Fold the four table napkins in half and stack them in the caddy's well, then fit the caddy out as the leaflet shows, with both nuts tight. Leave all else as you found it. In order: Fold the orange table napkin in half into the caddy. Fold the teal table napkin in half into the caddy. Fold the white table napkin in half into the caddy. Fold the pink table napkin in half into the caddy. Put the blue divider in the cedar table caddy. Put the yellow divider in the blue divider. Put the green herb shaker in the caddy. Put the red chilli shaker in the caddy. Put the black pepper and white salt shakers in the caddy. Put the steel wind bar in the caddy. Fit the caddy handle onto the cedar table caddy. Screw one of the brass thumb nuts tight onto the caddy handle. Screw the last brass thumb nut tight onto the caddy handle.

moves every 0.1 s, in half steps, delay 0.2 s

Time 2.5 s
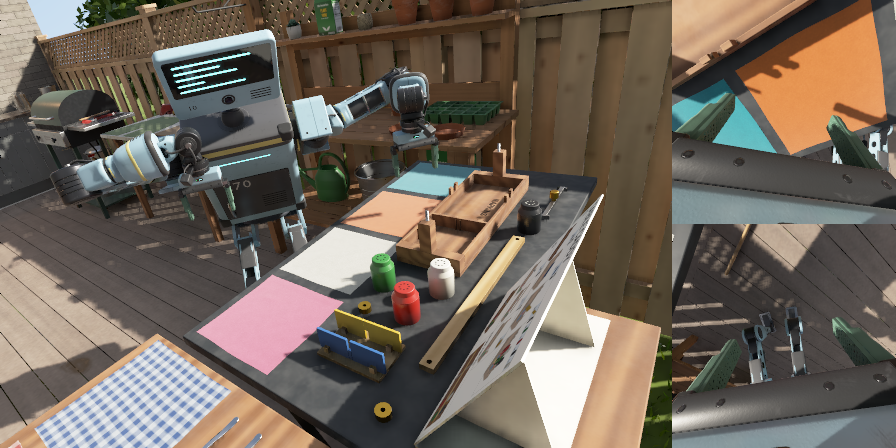C528 R388621517500600501402500481110e314577499 L540624545500600499402499481110e542573622

hold
R498500499500498500500 L494500498500502500500
R498502499500494500495 L485500496500506500495
R496504499500488500500 L467502493500512500500
R493504496500482500496 L447504490500518500496
R491504495500476500500 L431504485500524500500
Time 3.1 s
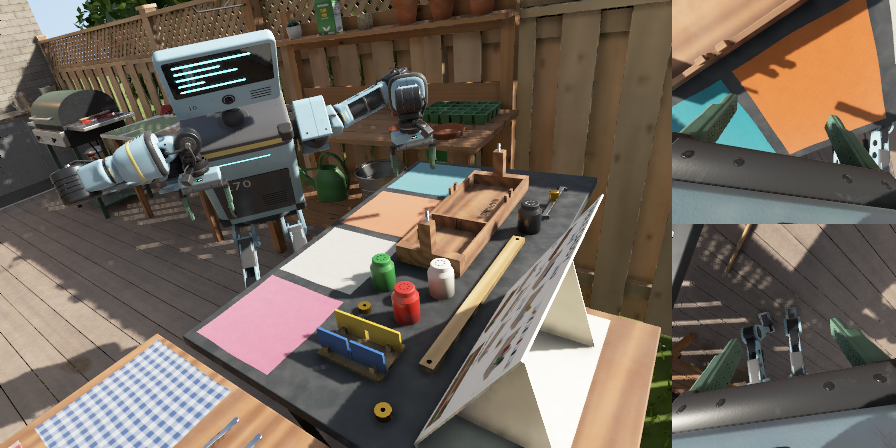C528 R388621517500600501403500476105e313577499 L537624544500600499401500485105e543574621

R488506497500474500500 L424504481500526500500
R490506497500474500495 L428506483502526501495e527608437
R493504496500478500500 L439506488501522502500e522638421
R495504496500482500500 L449506488499516502500e508620425
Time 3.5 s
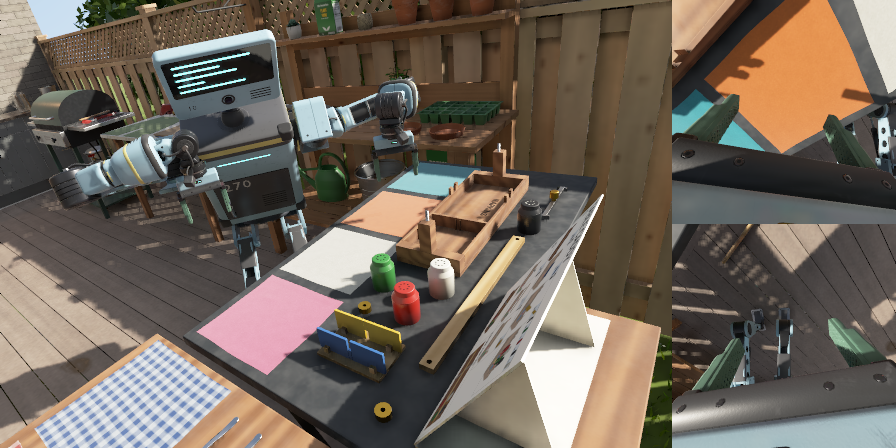C528 R386623516500600501409501459096e311580499 L521625541500600499400500504096e547587612

R492504498500484500500 L453502489500516500500e499574434
R490504497500482500496 L447502490502518501496e497536441
R490506497500476500500 L433504486500524500500e496516439
R489506495500472500495 L420506482500528500495e493510426
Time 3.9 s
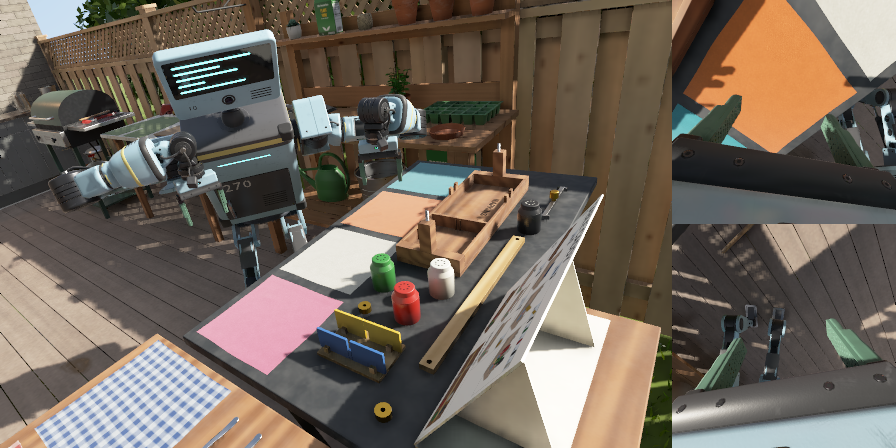C528 R384623515500600501415501447092e309581499 L511626539499600499401500517092e548605598

R489508495499470502500 L414506481500530500500e489506418
R487508494499468502495 L410504480499532502495e481504410
R488508497500468500500 L408504479499532502500e477496409
R486506496500468500496 L408506481501532502496e473484410
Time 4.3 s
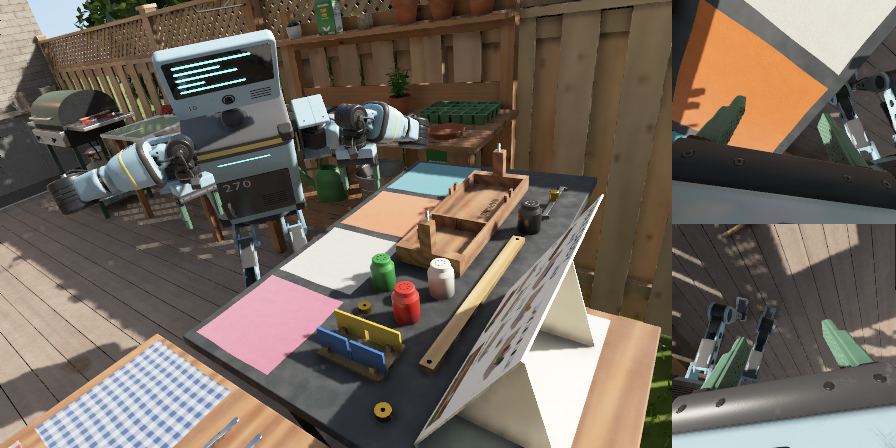C528 R382625514499600501429500429082e307584500 L493627535500600499408500538082e545606580

R487506494498468499500 L408504481499532502500e468472412
R487508494500468500495 L408504481499532502495e465464416
R486508496500468500500 L410504480500532500500e462456419
R487506494500468500495 L410506480500532500495e455452421
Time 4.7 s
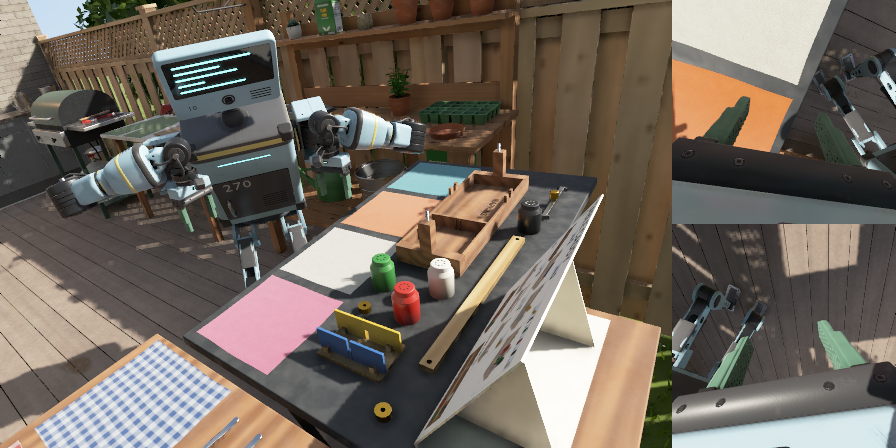C528 R380626513500600500446500416073e305586501 L475628532500600499418500557073e541603565

R489506495500468500500 L408506479499532502500e450450426
R489508495500468500496 L408504479499532502496e441464426
R487508494500468500500 L408504479499532502500e429478425
R486508496500468500495 L408504481499532502495e429474433
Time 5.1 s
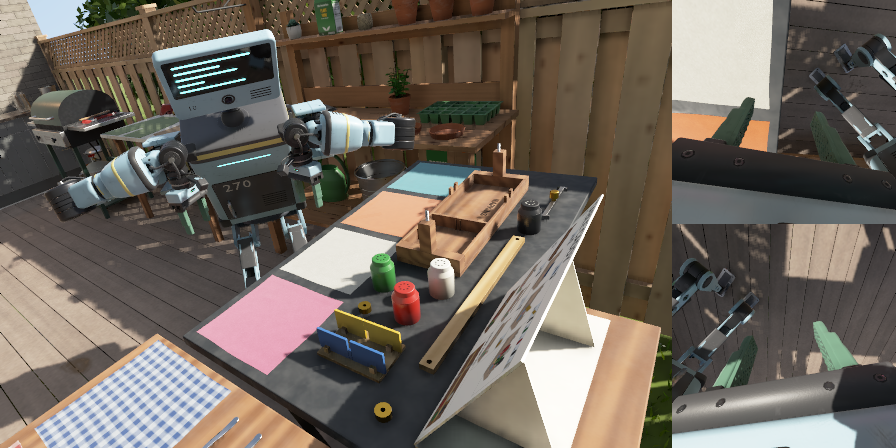C528 R377628512500600500470500404064e301589502 L453629527500600500436500577064e527591544

R486506496500468500500 L408504479499532502500e424478438
R488506497500468500496 L410504480500532500496e421492441
R489508495500468500500 L410506480500530500500e415500446
R487508494498470499495 L412504480499530502495e417502455
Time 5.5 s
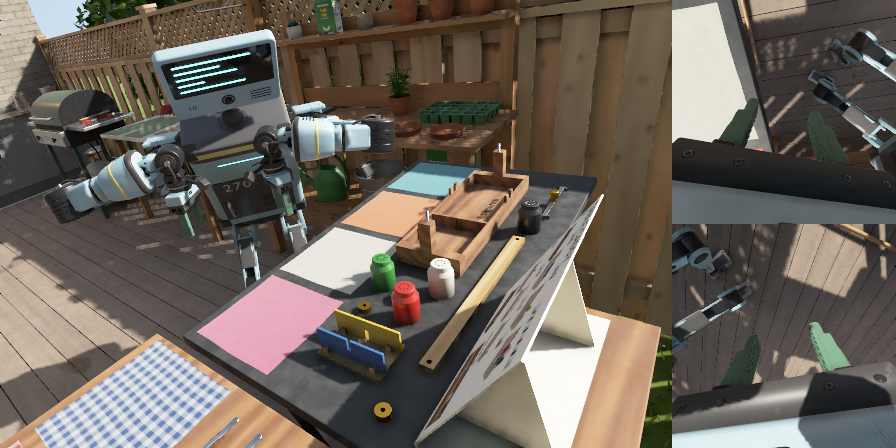C528 R374629511500600501494501400055e298591504 L433630523500600500456500590055e510588530

R489506495498472499500 L420504482499528502500e423498464
R490504497500476500500 L431504485500524500500
R494504498500484500500 L453502489500516500500
R496502499500490500500 L472502495499510502500
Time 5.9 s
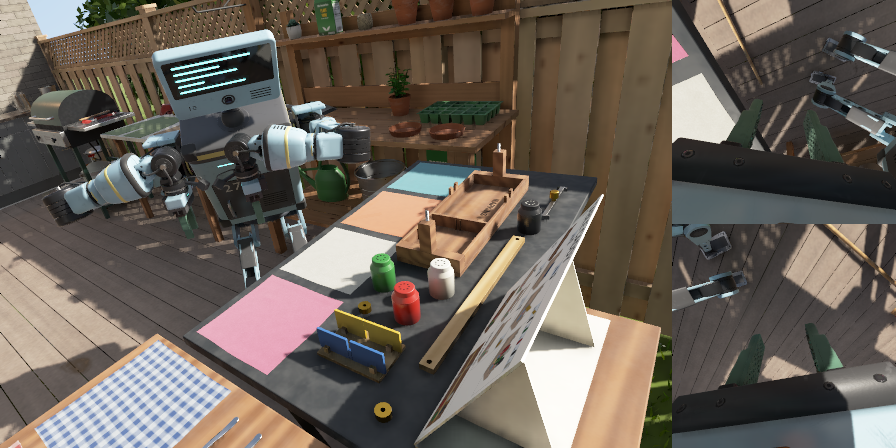C528 R371631510500600500515500401050e296592506 L416631519500600500475500597050e493587522

L488500497
L496500499
hold
hold
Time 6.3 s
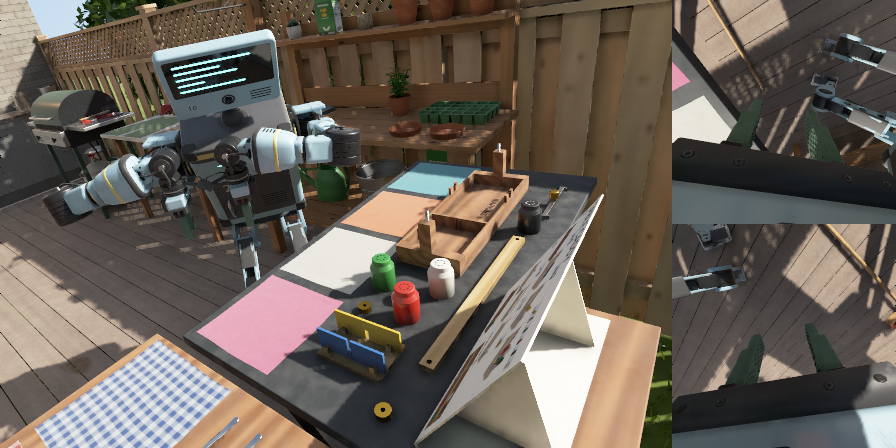C528 R371631510500600500520500402050e295593506 L413631519500600500480500598050e489588521

hold
B501503504
B503507511
B505512519
B507517526
B509521532
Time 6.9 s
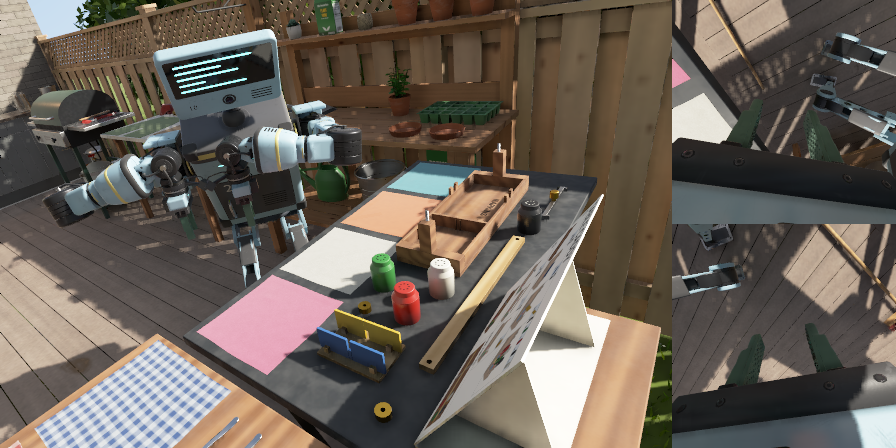C528 R375631509501600500522500402050e301593502 L416631519500600500477500597050e495588523

B510525538
B511529544
B512532549
R502500501 B513534552
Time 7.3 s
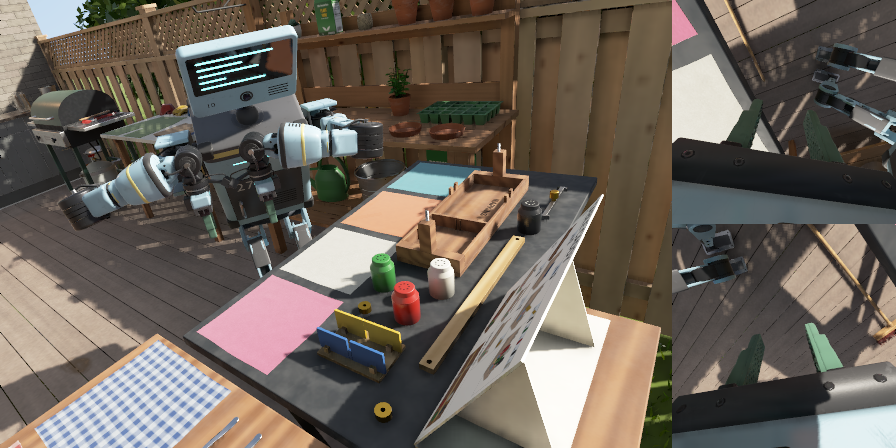C528 R392631506501600500530500405050e317593494 L432631519500600500469500595050e509588529

B514536555
B515538557
B515539560
B514539560
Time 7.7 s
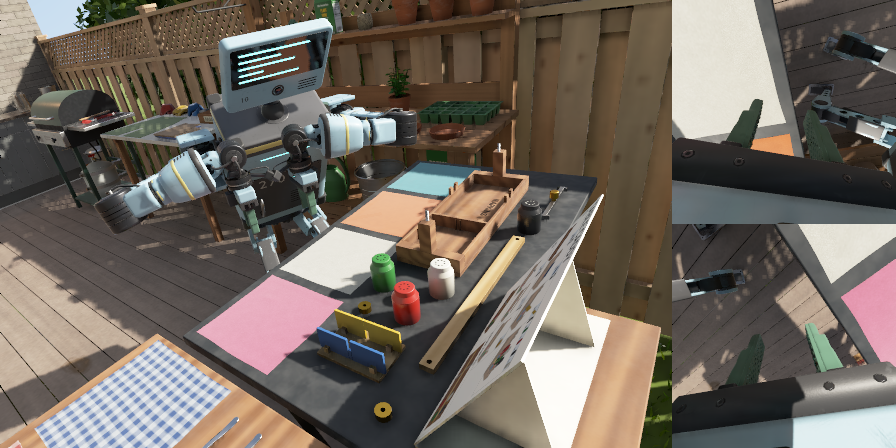C528 R423631504500600500544500410050e351593480 L461631523500600500455500589050e535588544

B514538559
B514537557
B514536554
B513534551
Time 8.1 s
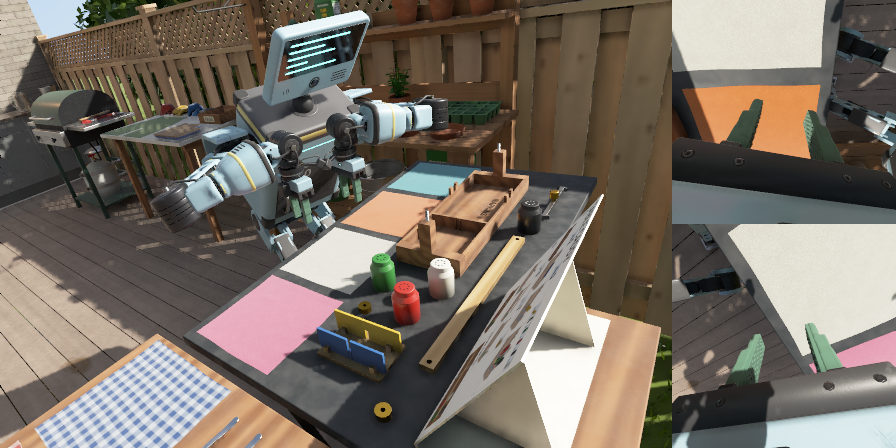C528 R463631508500600500561500421050e402593470 L496631534500600500438500579050e567588573

B512530547
B511527542
B509523536
B508519529
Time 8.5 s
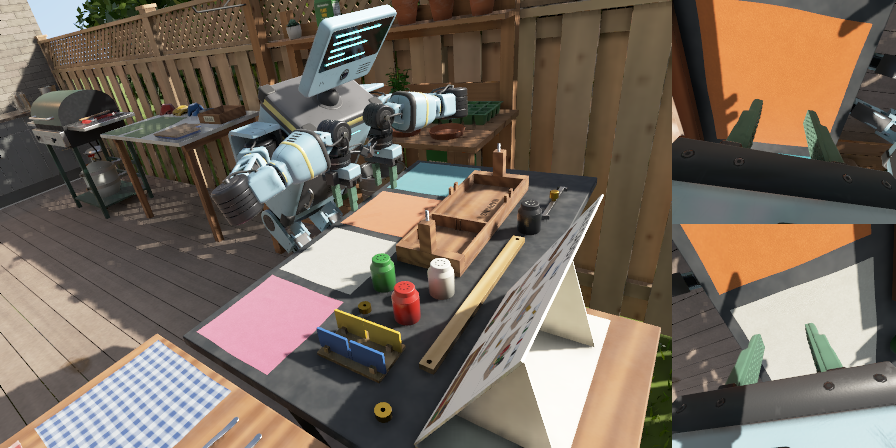C528 R492631517500600500572500431050e436593470 L521631547499600500427500568050e585588595

B506515523
B504511516
B502505509
hold
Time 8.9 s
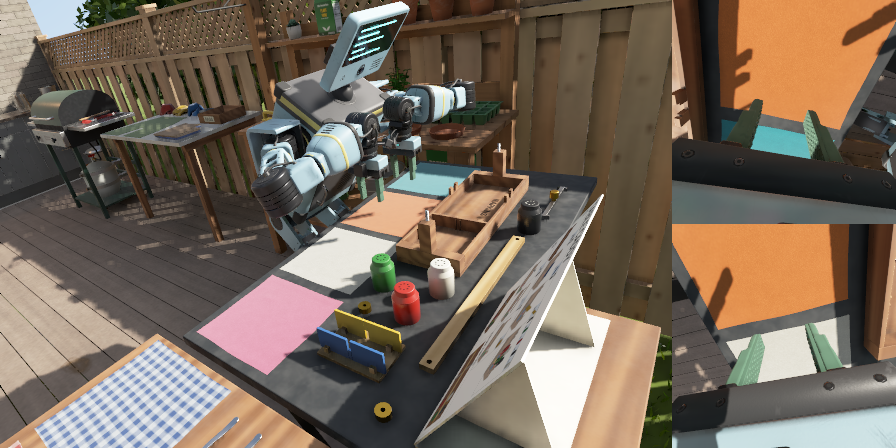C528 R507631523500600500578500437050e453593472 L534631556499600500422500562050e592588607

hold
hold
hold
hold
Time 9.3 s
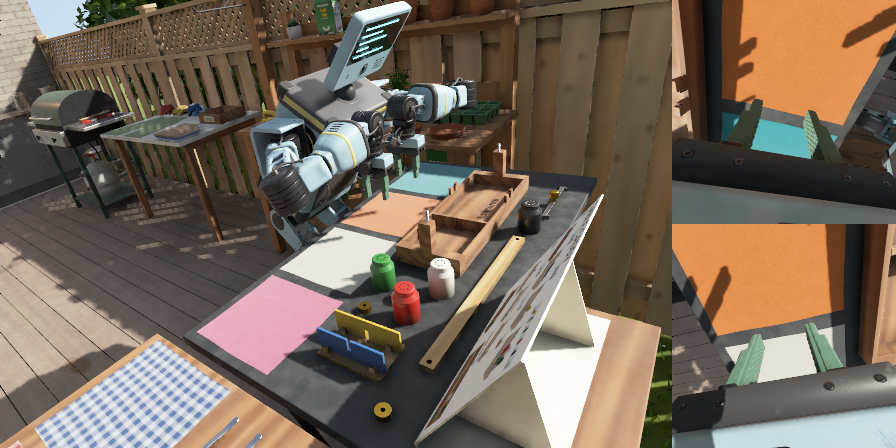C528 R508631524500600500578500438050e453593472 L534631557500600500421500562050e592588608

hold
hold
R499508502 L499508504
R498516506 L498516508
R496532514 L497532512
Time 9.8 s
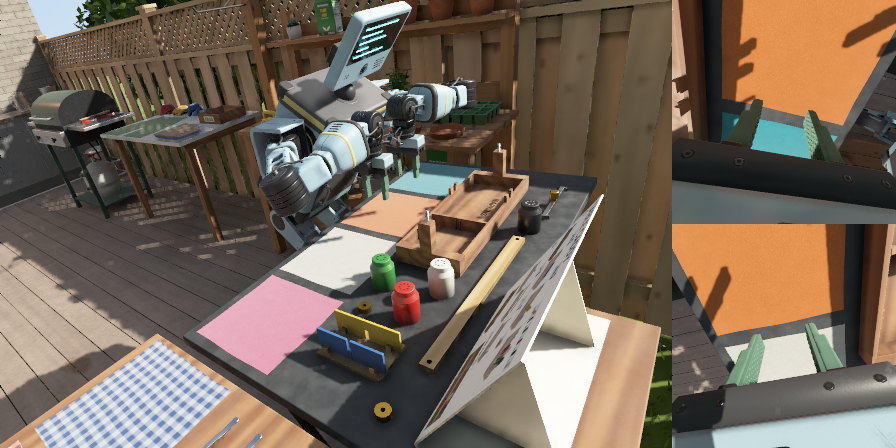C528 R508631524500600500578500438050e453593472 L535631557500600500421500562050e592588608

R493546517 L493546517500502500500
R493556519 L495556519
R493558519 L495560519
R496552515 L496554515
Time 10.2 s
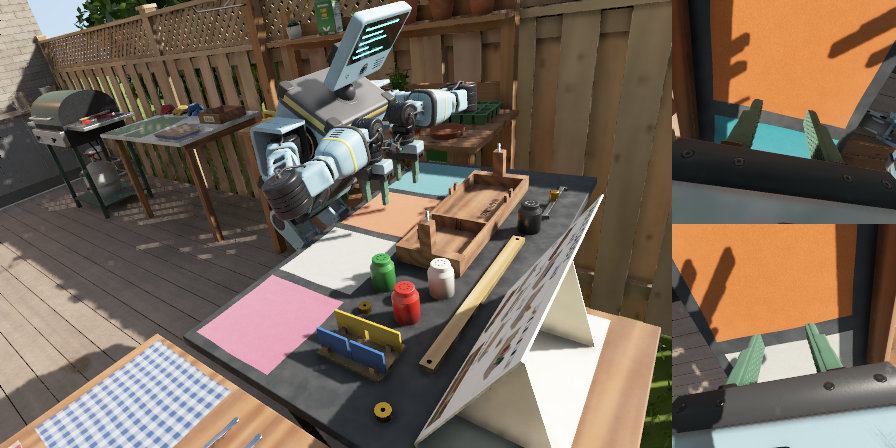C528 R507639527500600500578500438050e454598472 L534639560500600500422500562050e594593609

R498544508 L495546509
R499536504 L497536503
R499528502 L499528502
R500518500 L502518501
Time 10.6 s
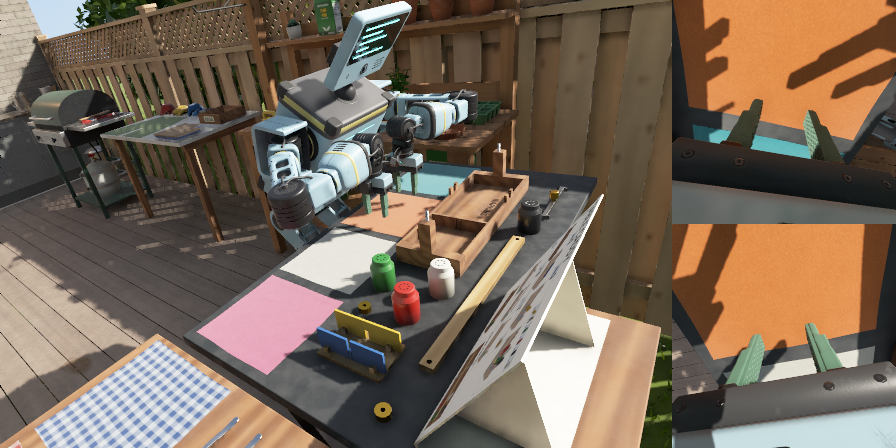C528 R507650529500600500578500438050e455604472 L533650563500600500422500562050e594600611

R501510498 L500512500
R500506500
R500502500
hold
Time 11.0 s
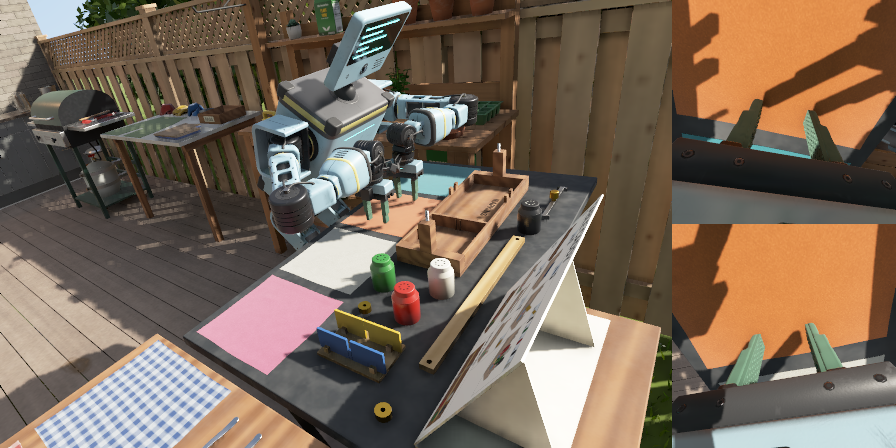C528 R506653529500600500578500438050e454606472 L533654563500600500422500562050e594602611

hold
R500502500 L500502500
L500504500
R500504500 L500506500
R500506500 L500506500
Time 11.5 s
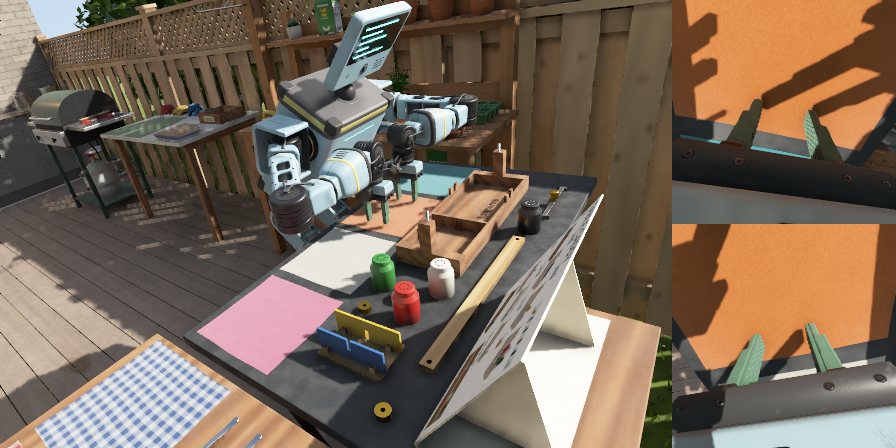C528 R506654529500600500578500438050e454606472 L533654563500600500422500562050e594602611

R500506500 L500506500
R500504500 L500506500
R500504500 L502506501
R500506500 L502506501
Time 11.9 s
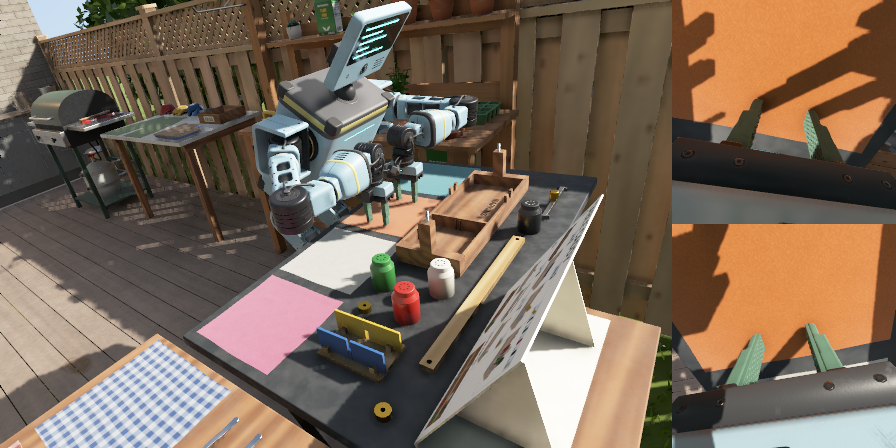C528 R506655529500600500578500438050e454606473 L533655563500600500422500562050e594602611

hold
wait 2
R500502500
R500504500
R500506500
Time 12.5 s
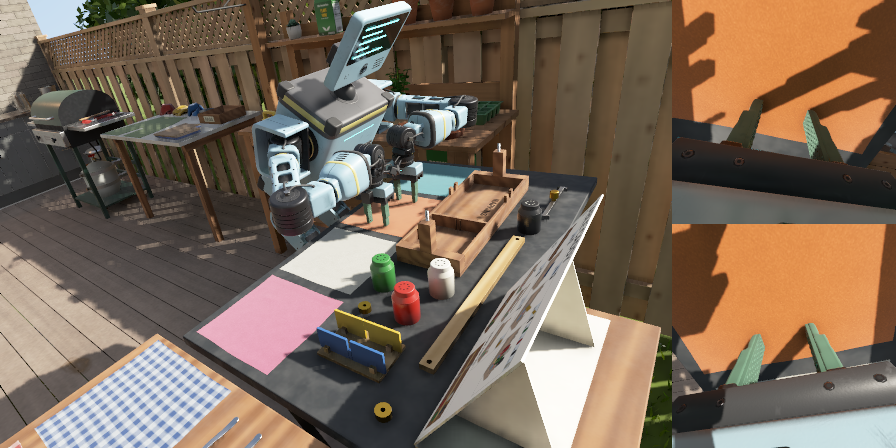C528 R506656529500600500578500438050e454607473 L533655563500600499422500562050e594602611

R501506498
R501506498
hold
hold
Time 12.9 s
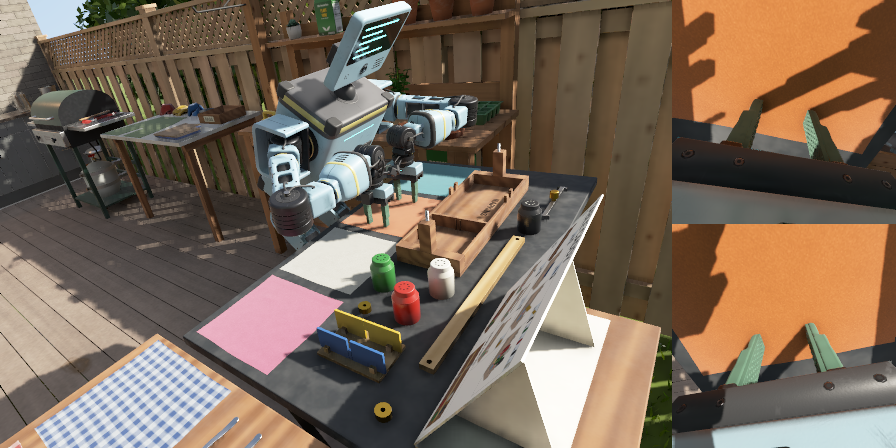C528 R506656529500600500578500438050e454607473 L533655563500600499422500562050e594602611

hold
R500504500500500500493 L500506500502500501493
hold
R502504499498500499500 L499506502502502501490
L499506502
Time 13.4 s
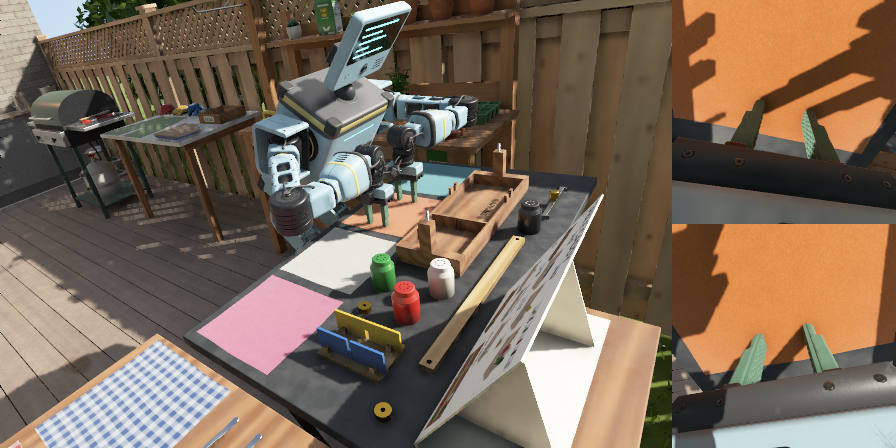C528 R506656529500600501578501438044e454607473 L533655562500600499422500562043e594602611

R501506498500500500494 L499506502502500501504
hold
R502504499
hold
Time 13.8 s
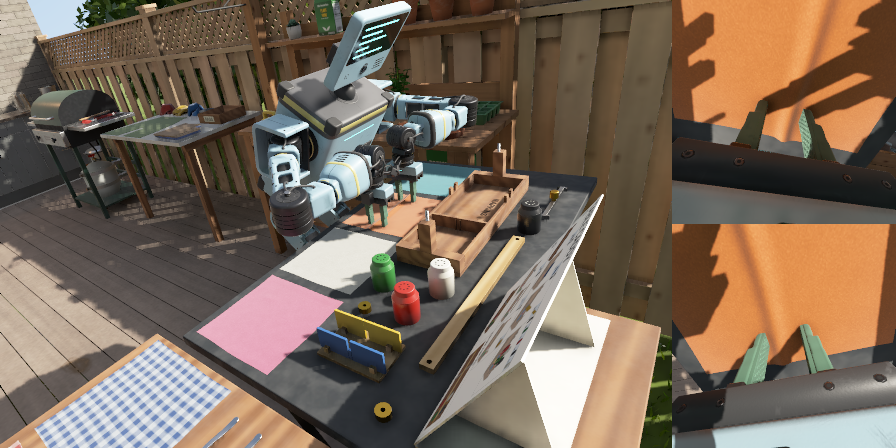C528 R506656529500600501578501438038e454607473 L533655563500600500422500562039e594602611

hold
hold
hold
R501506498
hold
hold
R501504498
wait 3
R500506500
hold
hold
R501504498
R501504498498500499495 L502506501500500500493
hold
R502506499500500500500 L500506500502500501500
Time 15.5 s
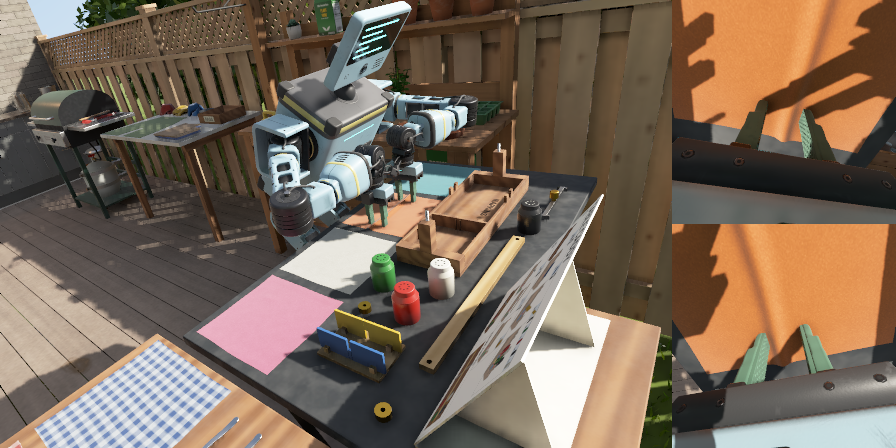C528 R506656529500600500578500438034e454607473 L533655562500600499422501562034e594602611

R502506499
R502504499500500500493 L500506500502500501494
hold
L499506502
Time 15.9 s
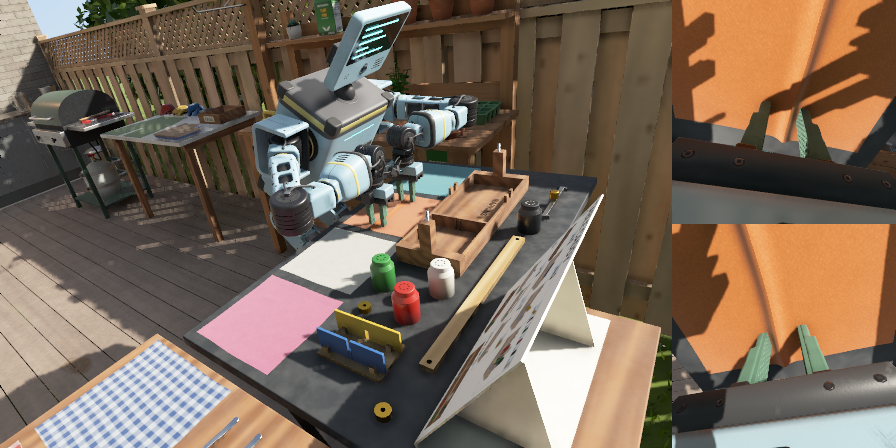C528 R506656529500600500578501438028e454607473 L533655562500600500422500562027e594602611

R500506500
R500506500500500500495 L499506502500500500494
hold
hold
hold
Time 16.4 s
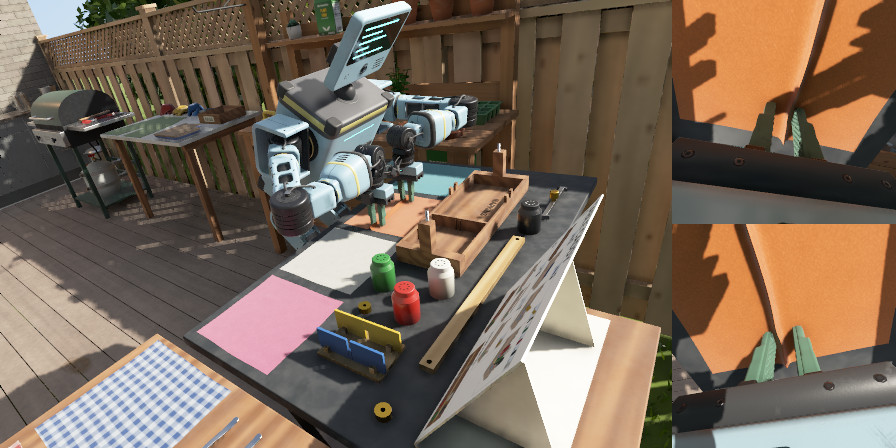C528 R506656529500600500578501438022e454607473 L533655562500600499422501562021e594602611

R500504500500500500493 L499506502502500501495
hold
hold
R501506498
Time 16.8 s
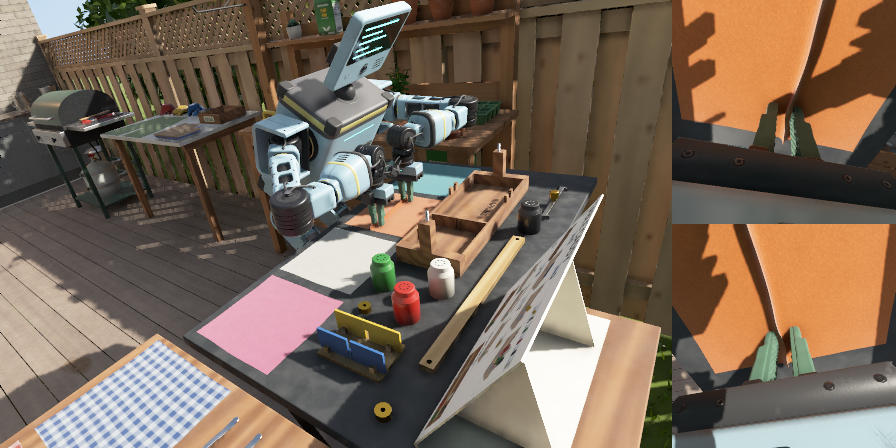C528 R506656529500600500578501438016e454607473 L533655562500600500422500562017e594602611

R501506498500500500495 L499506502500500500494
hold
hold
R500504500 L500508500
R500506500498500499496 L500506500502500501496
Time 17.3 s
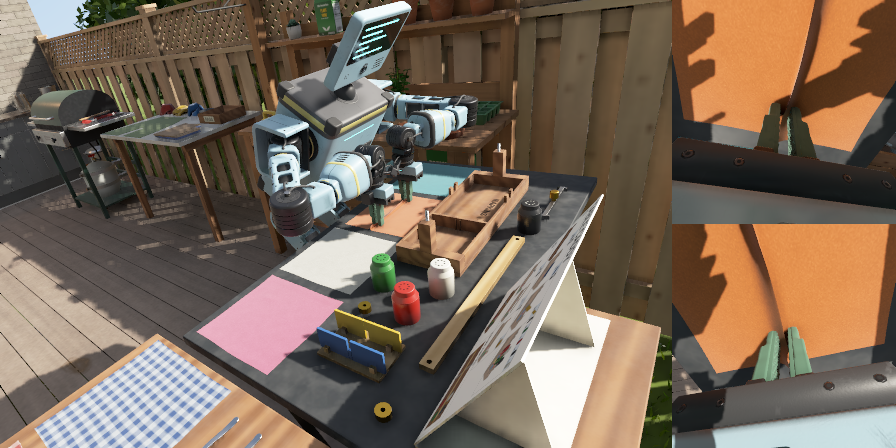C528 R506656529500600501578501438012e454607473 L533655563500600499422501562011e594602611

hold
R502506499500500500500 L502506499500500500503
hold
R502504499500500500495 L502506499500500500495
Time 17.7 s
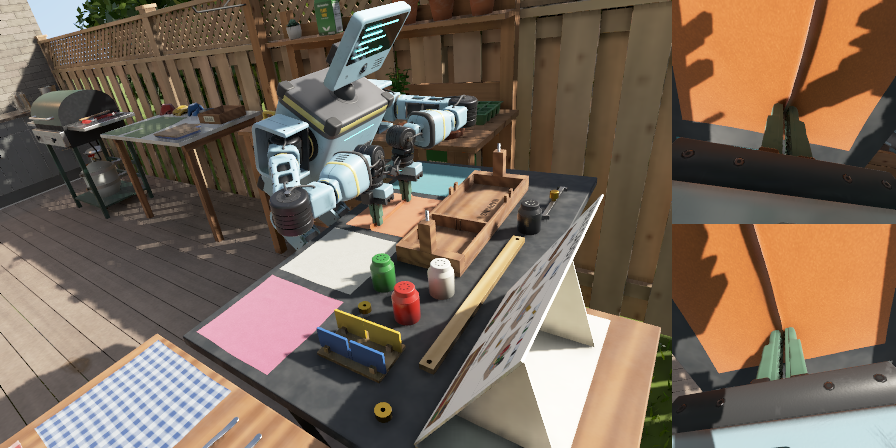C528 R506656530500600500578500438005e454607473 L533655563500600500422500562006e594602611

hold
hold
R503506497
hold
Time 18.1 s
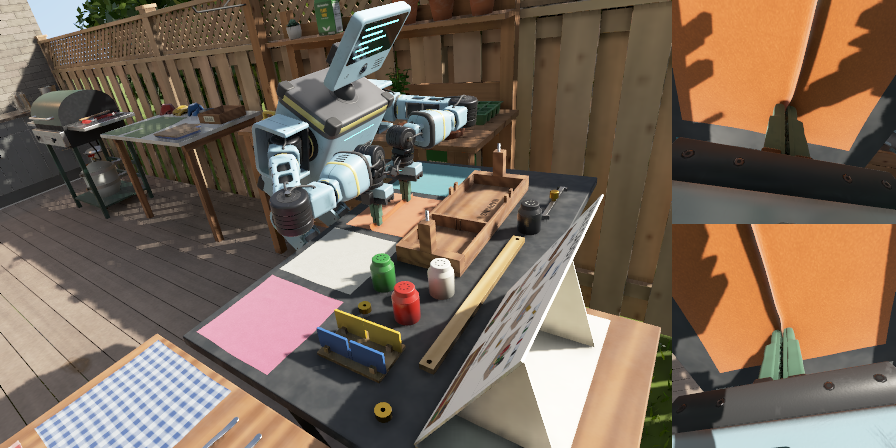C528 R506656530500600500578500438002e454608473 L533655563500600500422500562002e594602611

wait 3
R503502497 L504504499
R503500497 L504500499
R502492499 L502494499
R500484500 L500486500
R500480500 L500480500
R500476500 L500476500
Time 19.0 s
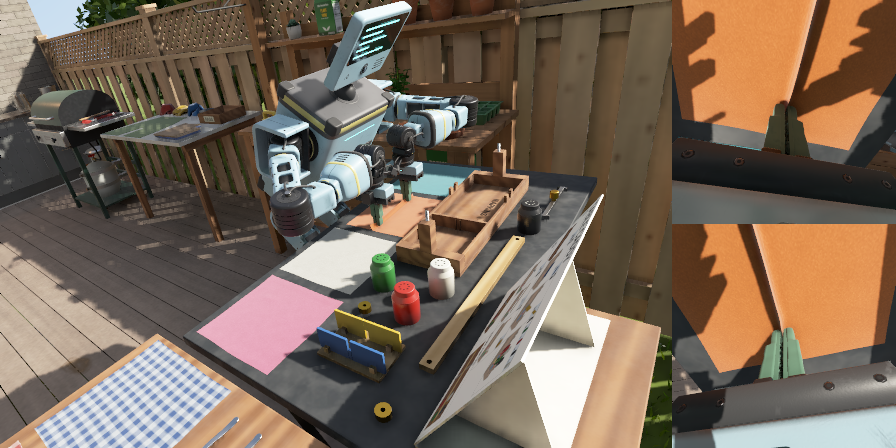C528 R507655529500600500578500438002e454607473 L533654563500600500422500562002e594602611

R500472500 L502474501
R500470500 L500470500
R500462500 L500462500502500501500
R500456500 L500454500
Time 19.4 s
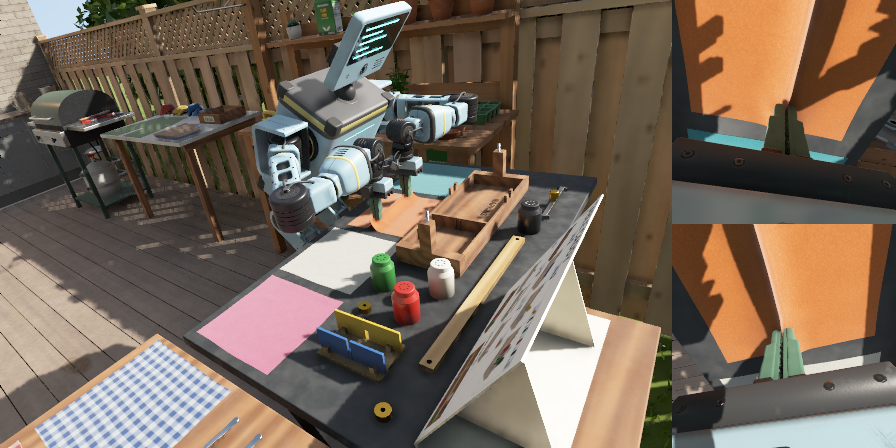C528 R507650529500600500578500438002e455604472 L533649563500600500422500562002e594599610

R500450500 L500450500
R500448500 L500448500
R498446499 L500446500
R500446500e504464499 L501444498
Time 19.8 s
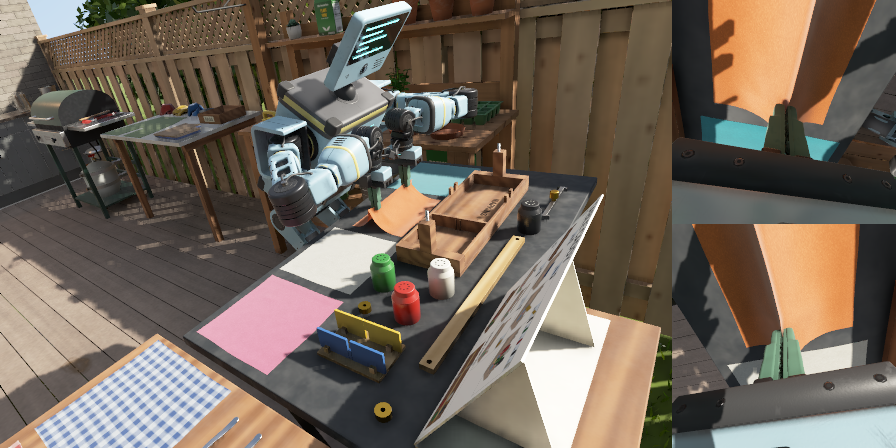C528 R507640529500600500578500438002e457598472 L533639563500600500422500562002e594593610

R504446499498502499500e504450501 L507444498501500498500e499460502
R513446497497502497500e505444504 L513446497499500498500e501444511
R524446496497500495500e513452506 L524446496495500495500e502436521
R535446493495498495500e522460510 L535446493493500494500e503446526
